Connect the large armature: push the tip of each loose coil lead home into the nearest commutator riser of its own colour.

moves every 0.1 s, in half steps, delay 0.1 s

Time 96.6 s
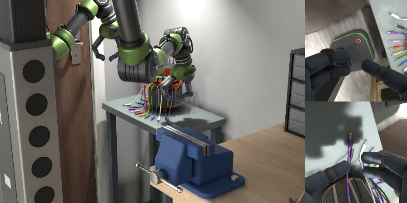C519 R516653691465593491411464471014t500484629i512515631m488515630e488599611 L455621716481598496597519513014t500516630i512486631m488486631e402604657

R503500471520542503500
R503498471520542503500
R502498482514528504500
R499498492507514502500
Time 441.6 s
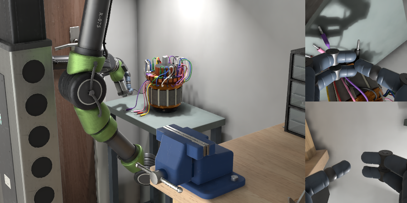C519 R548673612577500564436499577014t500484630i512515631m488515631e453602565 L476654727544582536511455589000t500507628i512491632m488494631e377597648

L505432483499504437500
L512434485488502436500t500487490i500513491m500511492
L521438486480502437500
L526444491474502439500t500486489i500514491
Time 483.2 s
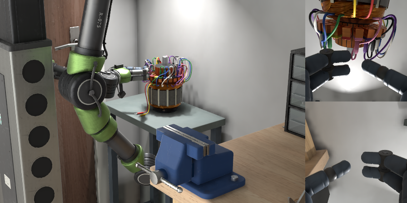C519 R548673612577500564436499577014t500484630i512515631m488515631e453601565 L491629713577500563437500577015t500516629i512485630m488485630e378599672

L489540493463496551500
L488542491461496556500
L491544493458498555500
L494544494458500555500
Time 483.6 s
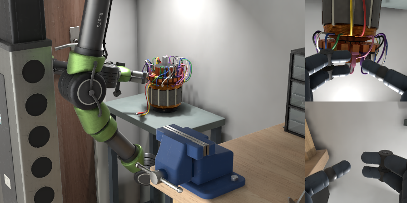C519 R548673612577500564436499577014t500484630i512515631m488515631e453601565 L489636712572530563435498576015t500516629i512485630m488485630e377599672

L494546496457502553500
L495546498455504552500
L496548499452506549500
L497548503451508547500
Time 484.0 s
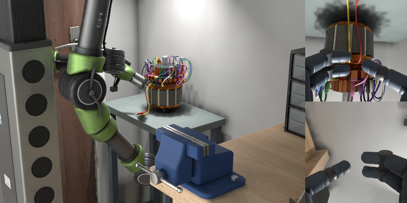C519 R548673612577500564436499577014t500484630i512515631m488515631e453602565 L488645711557566550436496577015t500516629i512485630m488485630e382601668

L496550506450512545500
L496550508449514541500
L498550507446518540500
L499548509445520536500
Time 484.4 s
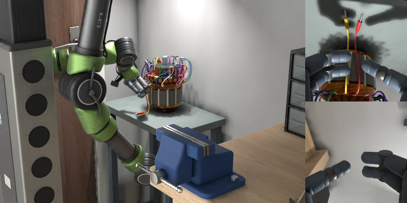C519 R548673612577500564436499577014t500484630i512515631m488515631e453601565 L487654711537590524441503581015t500516629i512485630m488485630e392603664

L499548509444522535500
L497546510447522529500
L498530507462516520500
hold
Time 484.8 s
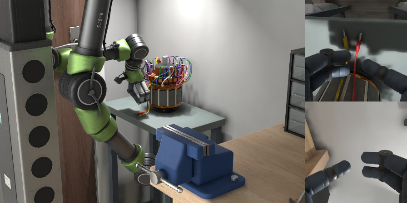C519 R548674612577500564436499577014t500484630i512515631m488515631e453601565 L486662712520598493448517584015t500516629i512485630m488485630e407605667

L498502501
L497500499
hold
hold
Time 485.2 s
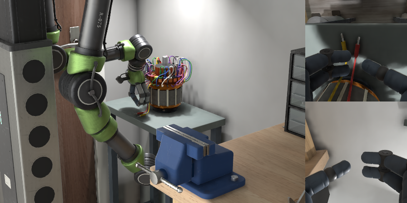C519 R548674612577500564436499577014t500484630i512515631m488515631e453601565 L486665712513597480452524584015t500516629i512485630m488485630e411605668

hold
L504516494510506505500t500498499i500501500m500501500
L509530490519510510500t500492495i500506497m500506497
L511538490516510509500t500497498i500502499m500502499
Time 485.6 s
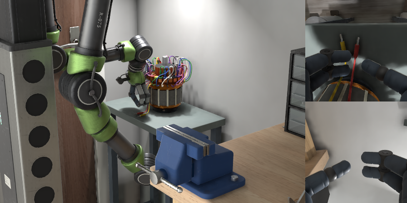C519 R548674612577500564436499577014t500484630i512515631m488515631e453601565 L486667712512598483453521586013t500515629i512485630m488485630e411605668

L509534495t500492495i500507497m500507497
L504524499503502501500t500500502i500500501m500500501
L500516500t500495499i500504499m500504499
L498508501t500505504i500497502m500497502
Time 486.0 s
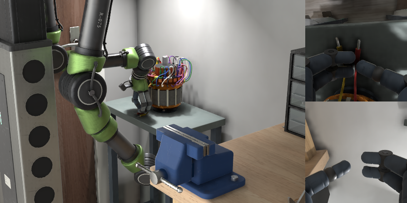C519 R548674612577500564436499577014t500484630i512515631m488515631e453601565 L488672711508599488455514588003t500509626i512490629m488490629e412605669

hold
Li500497502m500497502
hold
hold
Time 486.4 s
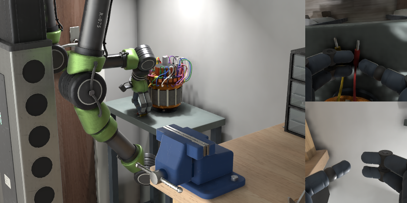C519 R548674612577500564436499577014t500484630i512515631m488515631e453601565 L488673711508599488455514588008t500512629i512488630m488488630e412605669

hold
Lt500502502
Lt500498501i500504500m500504500
Lt500496501i500505500m500505500
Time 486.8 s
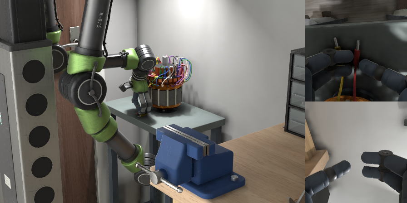C519 R548674612577500564436499577014t500484630i512515631m488515631e453601565 L488673711508599488455514588008t500512629i512488631m488488630e412605669

Li500505500m500505500
Lt500495500i500505500m500505500
Lt500501500i500499500m500505500
Lt500498499i500502499m500502499
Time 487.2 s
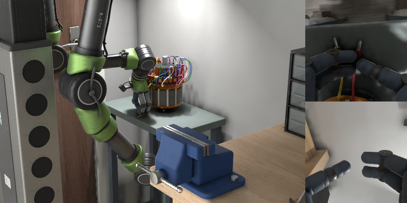C519 R548674612577500564436499577014t500484630i512515631m488515631e453601565 L488673711508599488455514588000t500508630i512492631m488492631e412605669

Lt500496498i500504498m500503498
hold
Lt500497499i500503499m500502499
hold
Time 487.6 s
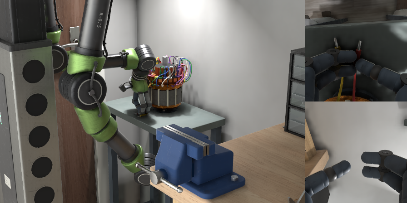C519 R548674612577500564436499577014t500484630i512515631m488515631e453602565 L488673711508599488455514588000t500508629i512492631m488493631e412605669

Li500504498m500502498
Lt500497498
hold
hold
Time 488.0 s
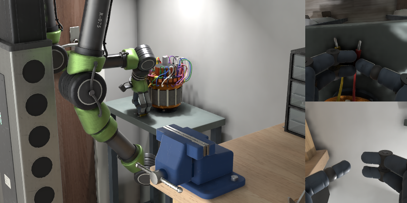C519 R548674612577500564436499577014t500484630i512515631m488515631e453602565 L488673711508599488455514588000t500508629i512492631m488493631e412605669

hold
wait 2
L497496499
L497492497
L491482493
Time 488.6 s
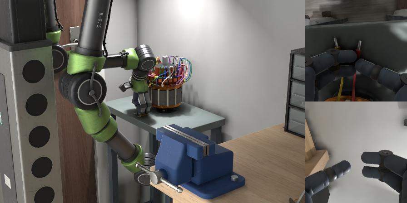C519 R548674612577500564436499577014t500484630i512515631m488515631e453602565 L488673711508599488455514588000t500507628i512492631m488493631e412605669

L487476488
L487478488
hold
hold
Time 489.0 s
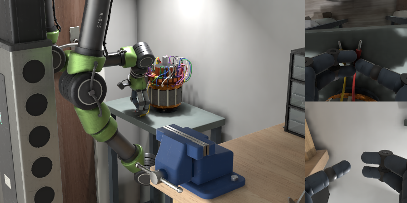C519 R548674612577500564436499577014t500484630i512515631m488515631e453602565 L486670710508599488455514588000t500507628i512492631m488493631e410605668

hold
hold
hold
L495484487518492490500
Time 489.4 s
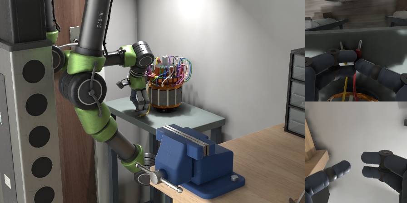C519 R548674612577500564436499577014t500484630i512515631m488515631e453601565 L486669709508599488455514588000t500507628i512492631m488493631e410605668

L493466473532486478500
L489452462546484469500
L487444462547484464500
L489438468545486461500
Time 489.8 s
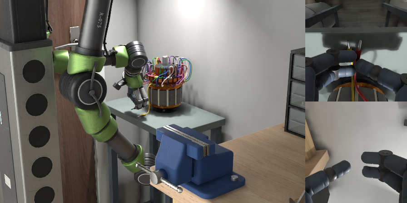C519 R548674612577500564436499577014t500484630i512515631m488515631e453602565 L485664705520598508450503586000t500507628i512492631m488493631e401605666

L493430475544486457500
L498424484542488456500
L502420489541488454500
L507420495538490452500
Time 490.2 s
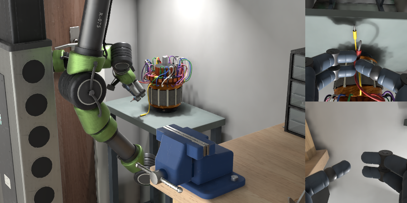C519 R548673612577500564436499577014t500484630i512515631m488515631e453602565 L484651702542584535443495582000t500507628i512492631m488493631e386602668

L511422502538490451500
L517426511536488451500
L523434517536488451500
L530444523536488451500
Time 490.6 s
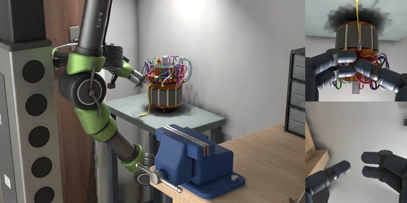C519 R548673612577500564436499577014t500484630i512515631m488515631e453602565 L487637703560559554436495576000t500507628i512492631m488493631e380600674

L533452527536488451500
L534462530534490452500
L537470532533492450500t500496498i500505497m500504498
L537484533533494450500
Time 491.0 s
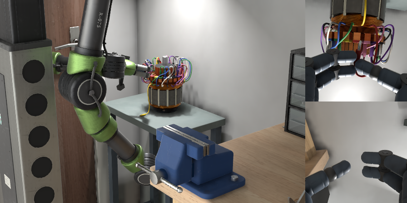C519 R548673612577500564436499577014t500484630i512515631m488515631e453601565 L492629707568532566430499572000t500507628i512492631m488493631e383601674

L537492533531494451500
L525498523521496465500t500495497i500506496m500505497
hold
Lt500494497i500507496
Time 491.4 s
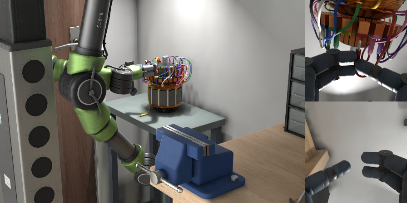C519 R548674612577500564436499577014t500484630i512515631m488515631e453601565 L499626713570498572428506570000t500507628i512492631m488494631e390603671

hold
L498500501t500493496i500508496m500506497
hold
L501502502504500501500t500492495i500509495m500507496
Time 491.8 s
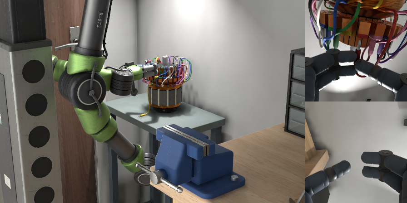C519 R548673612577500564436499577014t500484630i512515631m488515631e453601565 L499626713570497572428507570000t500507628i512492631m488494631e390603671

L501504504507498502500
Lt500491494m500507495
L501502502t500490494i500510494
L500504500m500508495
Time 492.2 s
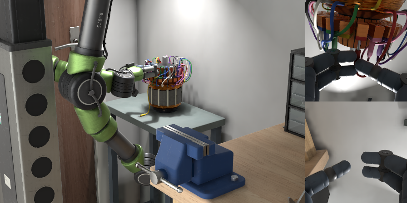C519 R548674612577500564436499577014t500484630i512515631m488515631e453602565 L499627714569495572428504569000t500507628i512492631m488494631e391603671

L500508500t500489493
L498512501i500511493m500509494
L498512501
L498510501t500488492i500512493
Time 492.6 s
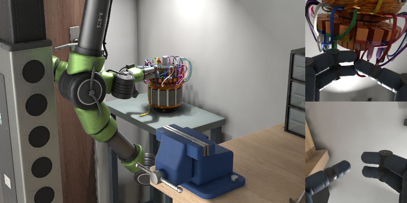C519 R548673612577500564436499577014t500484630i512515631m488515631e453601565 L499628714569495572428504569000t500507628i512492631m488495631e392603671

L500506500t500488491i500513492m500510493
Lt500487491
hold
Lt500486490m500511493
L500506500i500514491m500511492
L500512500t500485489
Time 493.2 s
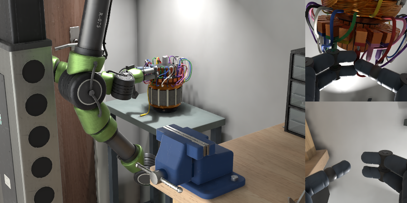C519 R548673612577500564436499577014t500484630i512515631m488515631e453602565 L499628714569495572428504569000t500507628i512492632m488495631e392603671

L499518498i500515491m500512492
L499522498t500485488i500515490
L497526499t500484488m500513491
L498524501
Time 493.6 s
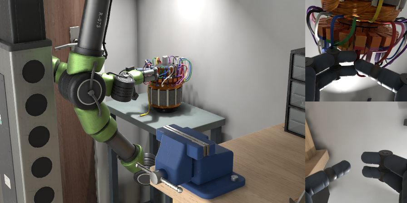C519 R548673612577500564436499577014t500484630i512515631m488515631e453601565 L499630714569494572428504569000t500507628i512492632m488495630e393604671

Lt500483487i500516489
hold
Lt500482486i500517489m500514490
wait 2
L497508499t500481485i500518488m500515489
L497500499
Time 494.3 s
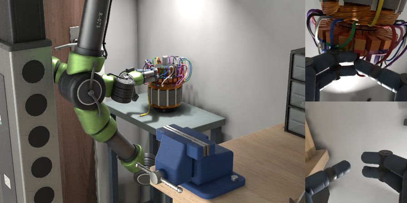C519 R548673612577500564436499577014t500484630i512515631m488515631e453602565 L499631714569494572428504569000t500507628i512492632m488495631e393604671

L497498499t500487489i500513491m500510492
L497498497t500499497i500502496m500499497
L492500490t500508501i500494499m500491500
L484500484t500510501i500493499m500490500
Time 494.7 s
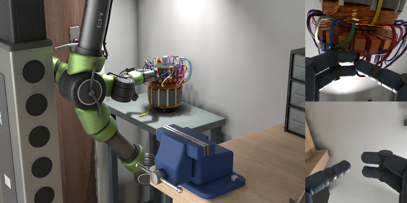C519 R548674612577500564436499577014t500484630i512515631m488515631e453602565 L499631714569496572428504569000t500507627i512491631m488493630e393604671

L476496475t500510502i500493500m500490501
L471492472t500504501i500497500m500496501
L477492476
hold
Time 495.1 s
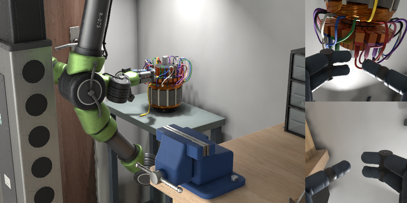C519 R548673612577500564436499577014t500484630i512515631m488515631e453601565 L495630710569495572428504569015t500517629i512485630m488484630e390603672

hold
hold
L497516497484500516500
L492532494470498534500
L488544491457498545500
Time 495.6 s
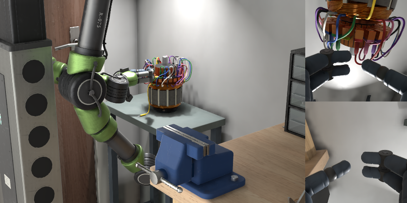C519 R548673612577500564436499577014t500484630i512515631m488515631e453601565 L494630709569498572428504569015t500516629i512485630m488485631e389603673

L488546491453500548500
L491546493452500549500
L492546494451500547500
L494546496448502546500
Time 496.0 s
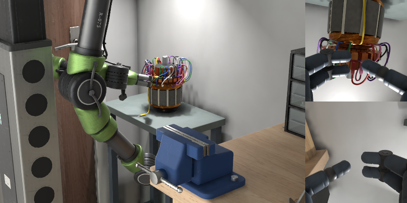C519 R548673612577500564436499577014t500484630i512515631m488515631e453601565 L492639708564536568426501568015t500516629i512485630m488485631e387602673

L495546498448502544500
L496546499447504542500
L494546502447506542500
L496546501444510541500
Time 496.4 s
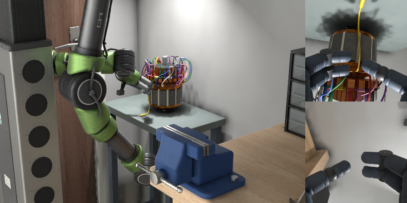C519 R548673612577500564436499577014t500484630i512515631m488515631e453601565 L491647707552566554427502568015t500516629i512485630m488485631e390603669

L495546504444512539500
L495546504442512535500
L495546504442514533500
L495546504440516530500
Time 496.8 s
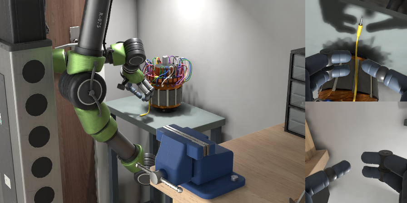C519 R548673612577500564436499577014t500484630i512515631m488515631e453601565 L490656707535590526429507570015t500516629i512485630m488485631e399605666

L495542504444516526500
L495528504459512517500
hold
hold
